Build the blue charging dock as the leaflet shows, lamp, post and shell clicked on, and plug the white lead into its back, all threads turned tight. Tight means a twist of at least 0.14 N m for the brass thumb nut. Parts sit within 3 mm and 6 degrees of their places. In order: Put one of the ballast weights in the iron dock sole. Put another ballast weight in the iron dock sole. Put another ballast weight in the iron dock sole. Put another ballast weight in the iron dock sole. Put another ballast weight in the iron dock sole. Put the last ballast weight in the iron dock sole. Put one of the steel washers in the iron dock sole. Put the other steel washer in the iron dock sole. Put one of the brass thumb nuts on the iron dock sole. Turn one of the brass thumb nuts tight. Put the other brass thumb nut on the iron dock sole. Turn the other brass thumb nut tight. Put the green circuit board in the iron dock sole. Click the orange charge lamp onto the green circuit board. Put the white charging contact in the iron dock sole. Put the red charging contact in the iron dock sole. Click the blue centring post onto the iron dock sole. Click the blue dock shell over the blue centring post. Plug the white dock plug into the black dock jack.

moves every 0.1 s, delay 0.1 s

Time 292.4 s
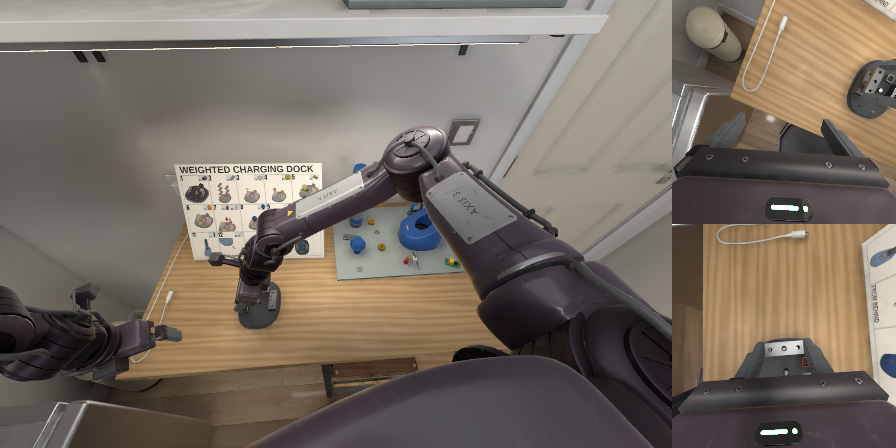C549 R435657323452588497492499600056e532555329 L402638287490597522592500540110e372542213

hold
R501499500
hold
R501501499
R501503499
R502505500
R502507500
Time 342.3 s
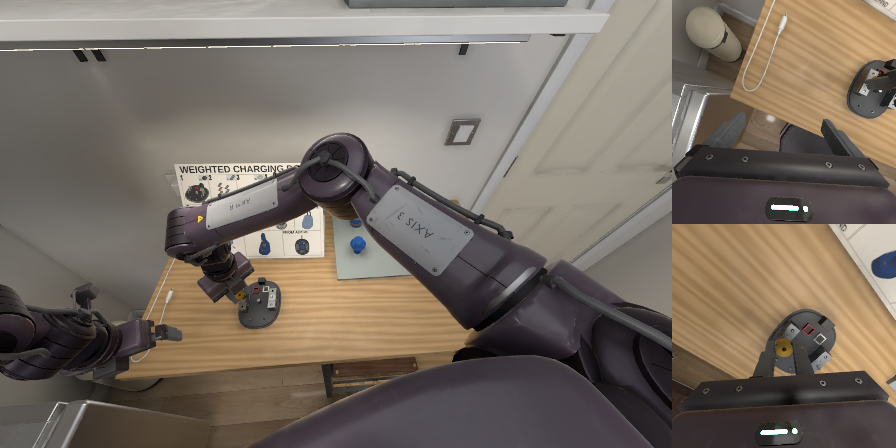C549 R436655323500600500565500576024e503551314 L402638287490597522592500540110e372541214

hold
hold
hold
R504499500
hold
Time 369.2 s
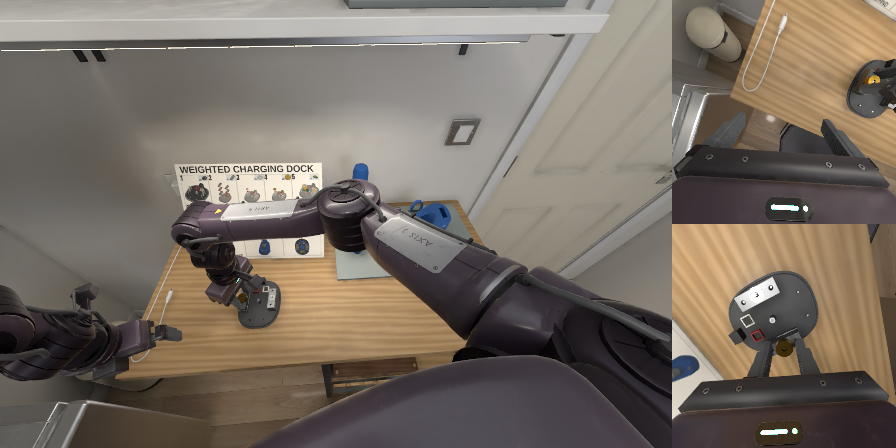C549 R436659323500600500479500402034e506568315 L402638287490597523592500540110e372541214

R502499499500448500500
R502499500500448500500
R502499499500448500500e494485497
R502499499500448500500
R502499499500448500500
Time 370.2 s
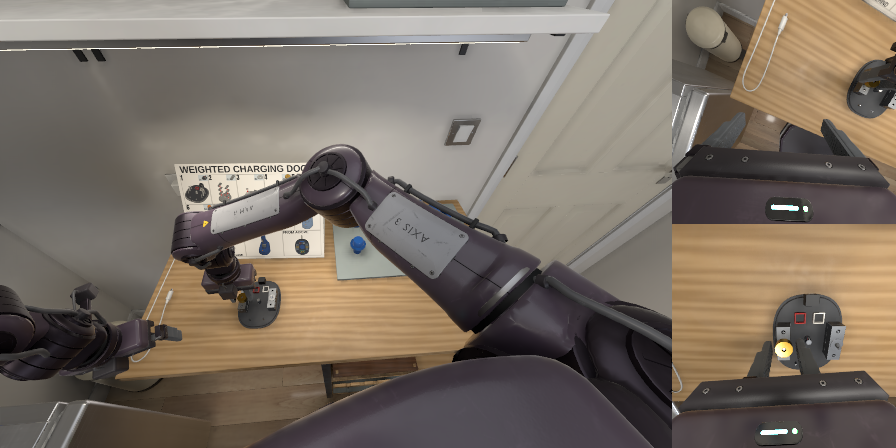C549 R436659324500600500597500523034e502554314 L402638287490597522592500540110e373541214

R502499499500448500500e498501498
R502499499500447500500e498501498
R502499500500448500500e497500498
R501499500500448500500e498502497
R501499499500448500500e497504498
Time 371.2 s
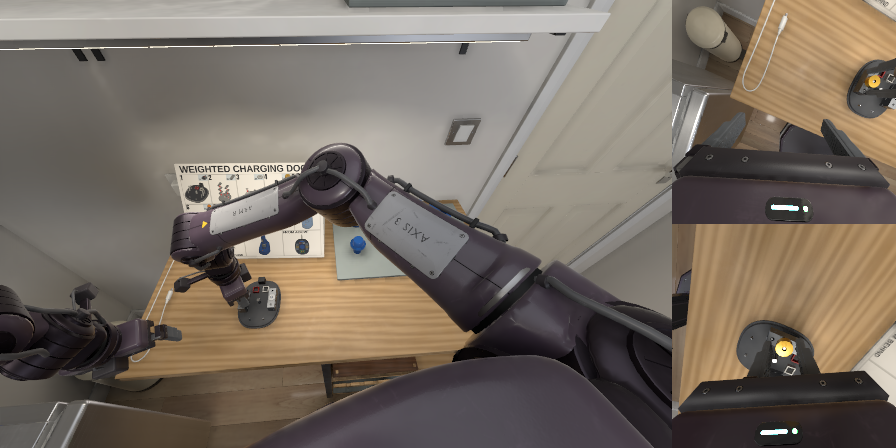C549 R436659323500600500437500578034e502554314 L402637287490597523592500540110e373541214

R502499500500470500500
R502499499
hold
R502499499500500500467
hold
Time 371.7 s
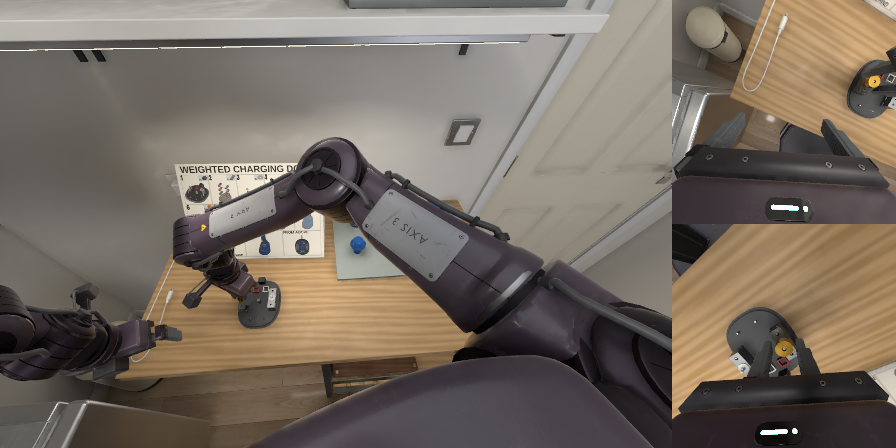C549 R436659323500600500409500541034e501551313 L402638287490597523592500540110e373541214

hold
hold
hold
hold
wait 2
R502499499500523501500
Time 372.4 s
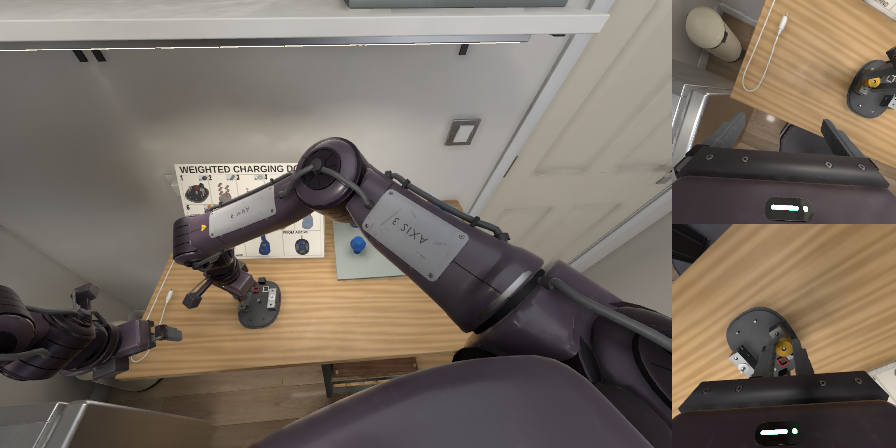C549 R436659323500600500409500541024e501551313 L402638287490597522592500540110e373541214

R502499499500545501500
R502499499500552500500
R502499499500553500500
R502499499500553501500
R502499499500552501500
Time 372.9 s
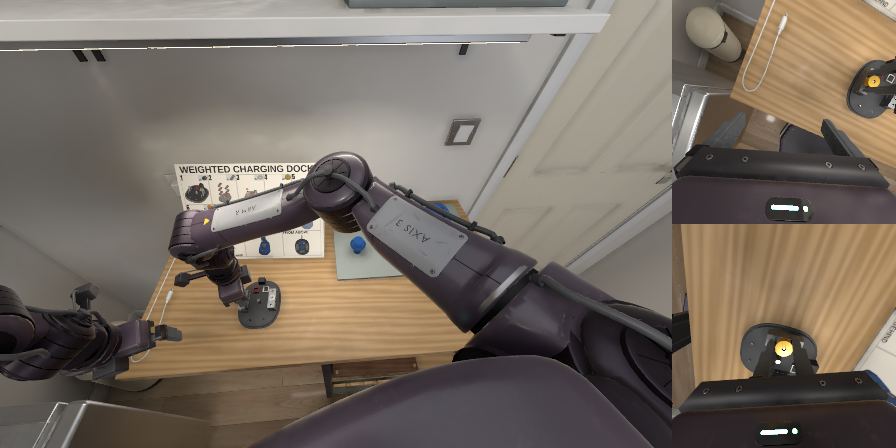C549 R436659323500600500470500595024e503557315 L402638287490597522592500540110e373541213

R502499499500552500500
R502499499500552500500
R502499499500552501500
R502499500500552501500
R502499500500552500500
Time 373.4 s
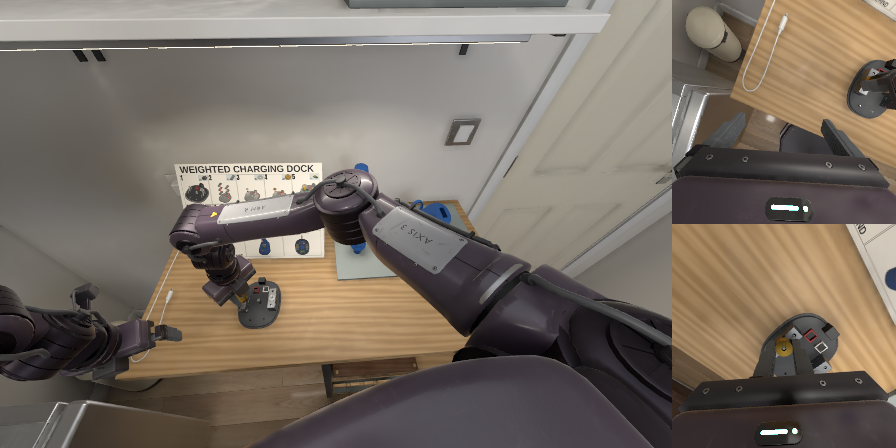C549 R436659323500600500564500576024e506565316 L402638287491597523592500540110e373541213

R502499500500553500500
R502499499500553500500
R502499499500552501500
R502499499500552501500e498505498
R502499499500552500500
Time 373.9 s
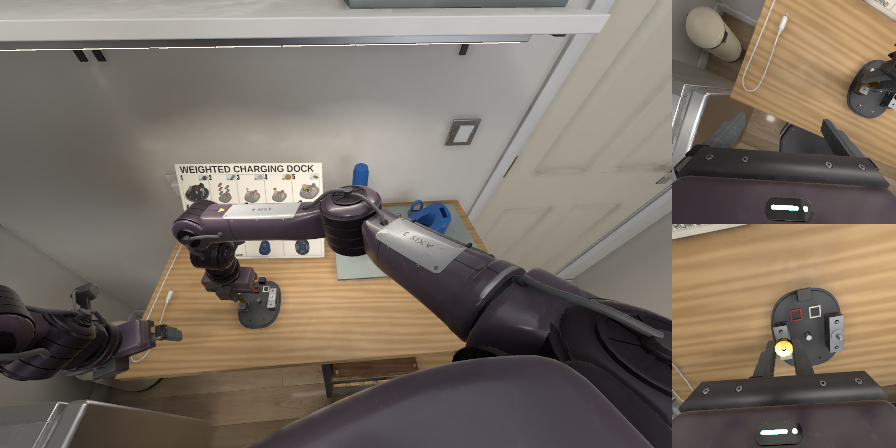C549 R436659323500600500599500486024e507571315 L402638287491597522592500540110e373541214

R502499499500552500500e497500497
R502499499500552501500e496498499
R502499499500552501500e498499499
R502499499500552501500e497499499
R502499499500552501500
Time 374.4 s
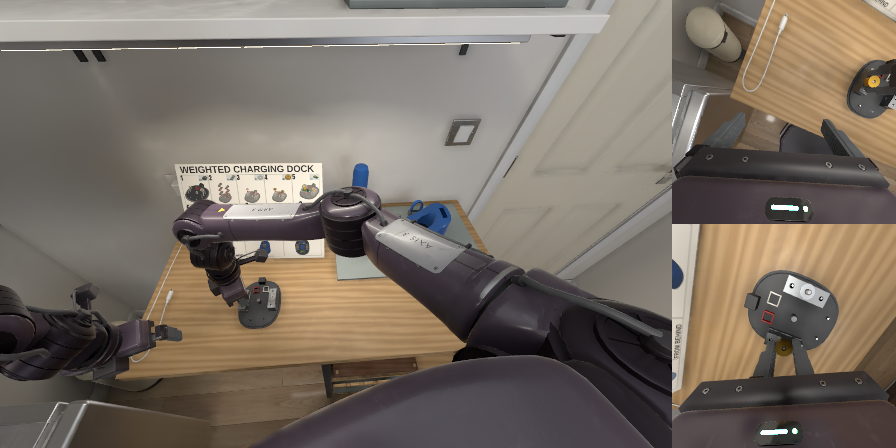C549 R436659323500600500541500409024e507572315 L402638287491597523592500540110e373541214

R502499499500553500500e496501497
R502499499500553500500e498498498
R502499499500552500500e498498498
R502499499500552500500e498498498
R502499499500549500510
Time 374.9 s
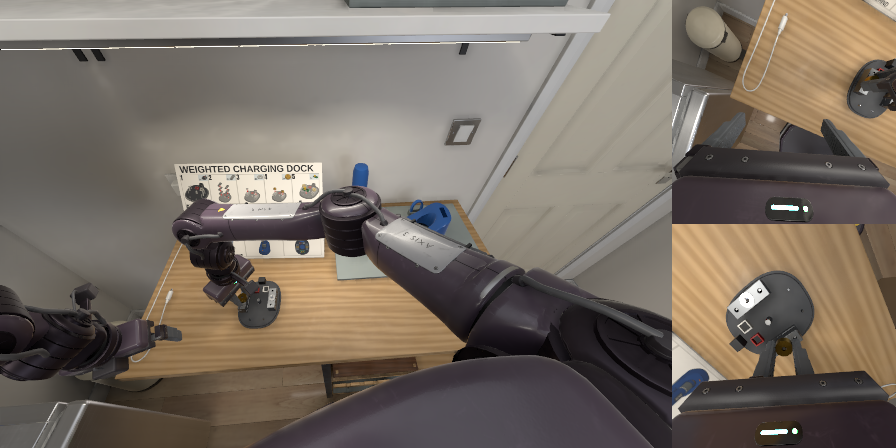C549 R436659323500600500445500417024e507571315 L402638287491597522592500540110e373541213

R502499499500530500500
R502499499500510500500
hold
hold
hold
R502499499500478501500e497493501
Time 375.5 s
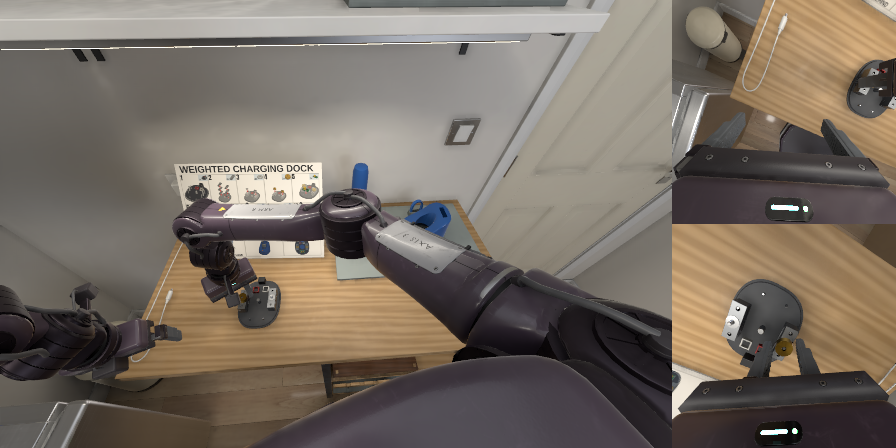C549 R436659323500600500418500442034e507572315 L402637287490597523592500540110e373541214

R502499499500456501500
R502499500500449500500
R502499499500449500500
R501499499500450500500
R502499500501450500500
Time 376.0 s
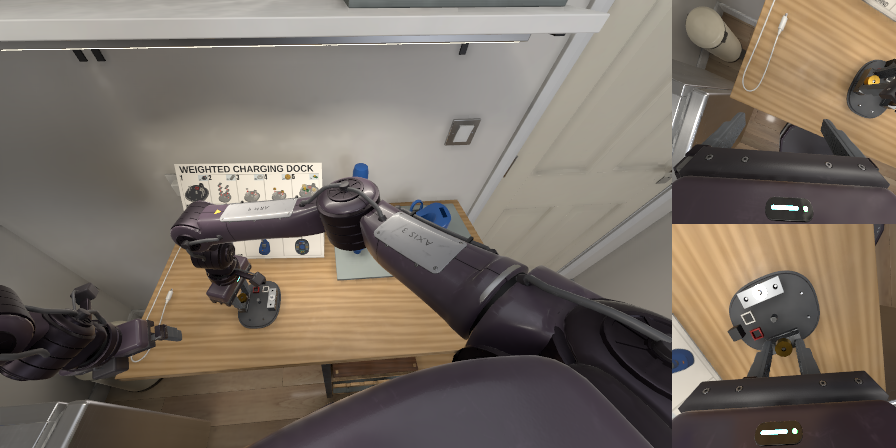C549 R436659323500600500487500401034e506568316 L402638287490597523592500540110e373541214

R501499500501449500500e495486498
R502499499500449500500
R502498499500449500500
R502499499500449500500
R502499499500449500500
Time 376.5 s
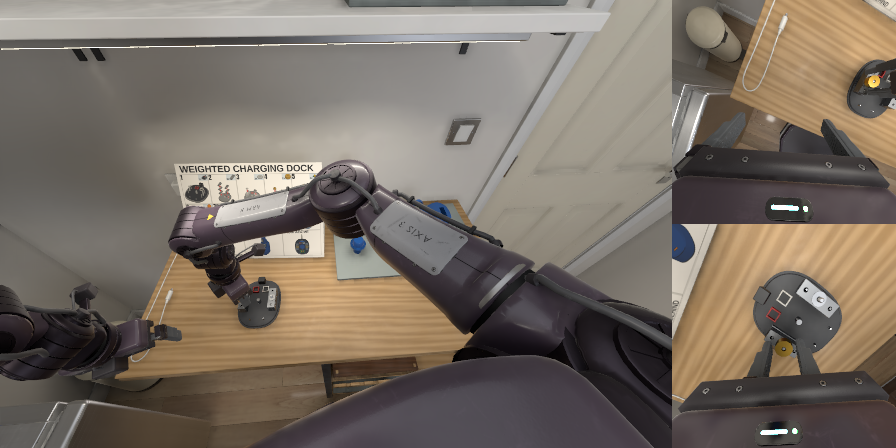C549 R436659323500600500575500434034e505561316 L402637287490597522592500540110e373541214

R501499499500449500500e494486494
R501499499500449500500
R502499500500450500500e495494496
R502499500500450501500e498500500
R502499499500450501500e500502500
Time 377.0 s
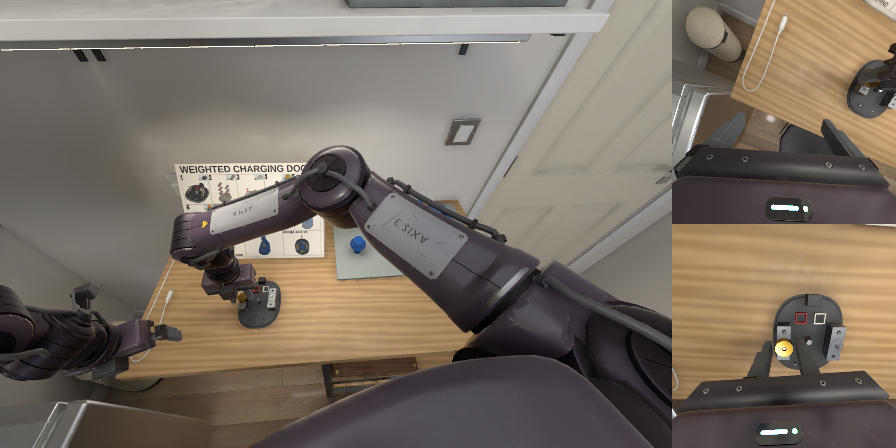C549 R436659324500600500597500526034e502555314 L402638287491597523592500540110e373541214

R502499499500449500500e496502498
R502499499500449500500e498501497
R501499499501449500500e498501497
R501499499501449500500e497503498
R502499499500449500500e498501498
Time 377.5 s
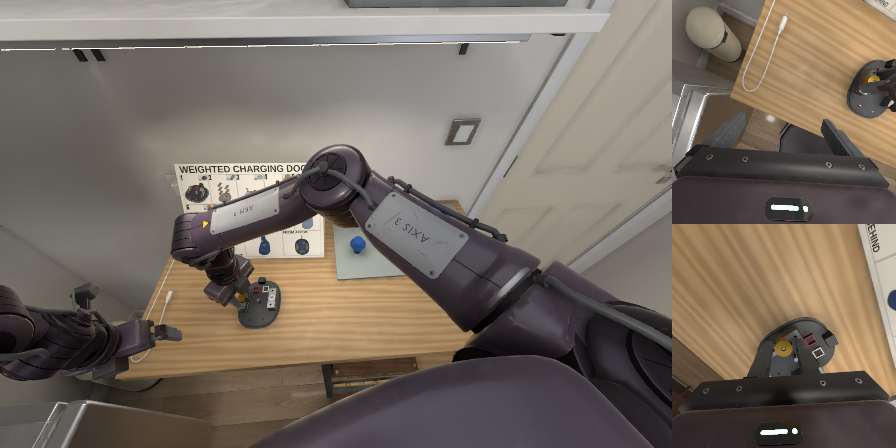C549 R436659323500600501533499595034e502554314 L402638287490597522592500540110e373541214

R502499500500449500500e497500498
R502499500500449500500e498502498
R502500499500453500500e498505499
R502500499500471500500
R502499499500490500500
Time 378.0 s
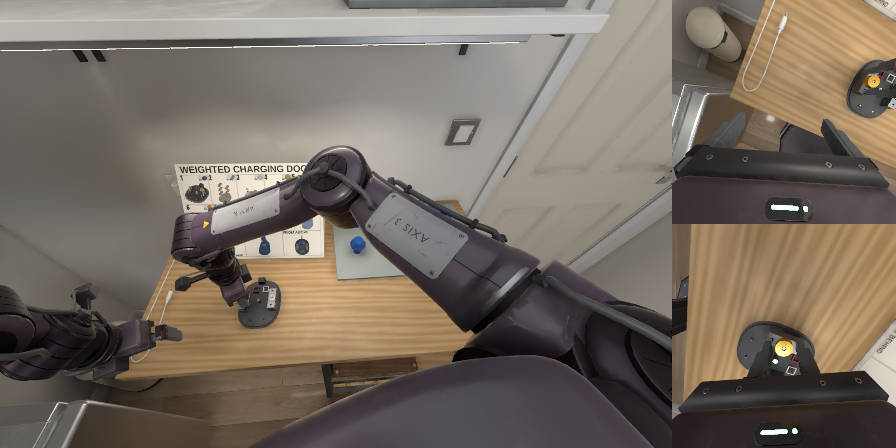C549 R436659323500600500445500584034e503555315 L402638287490597523592500540110e373541214

hold
R501499499500500500467
hold
hold
hold
